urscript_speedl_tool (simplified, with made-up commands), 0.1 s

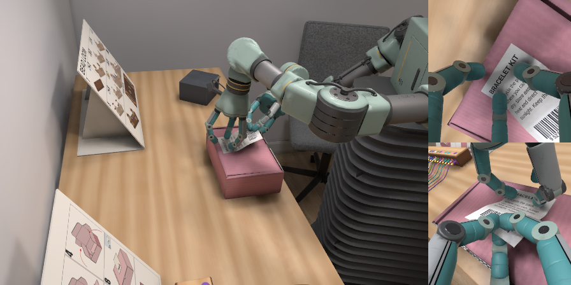R 134 565 886, -54 31 -78, -44 68 58, 0, tips 0 -6 146, 5 3 146, -6 4 147. L 55 582 854, -15 99 -3, 29 8 95, 36, tips 0 26 147, 23 -13 146, -22 -13 147. Base. Camera 675, 2 57 82, 100 -4 0

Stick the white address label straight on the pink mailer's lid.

right: speedl(in_tool([0.000, 0.000, 0.000, 0.00, 0.00, 0.00]), a=5)
right: rq_move(235)
right: set_thumb([0.000, -0.029, 0.014])
right: set_index([0.025, 0.015, 0.020])
right: set_middle([-0.025, 0.015, 0.020])
left: speedl(in_tool([-0.001, 0.004, 0.034, 0.00, 0.00, 0.00]), a=5)
left: rq_move(191)
left: set_thumb([0.000, 0.000, 0.000])
left: set_index([0.000, 0.000, 0.000])
left: set_middle([0.000, 0.000, 0.000])
set_base([0.000, 0.000, 0.00])
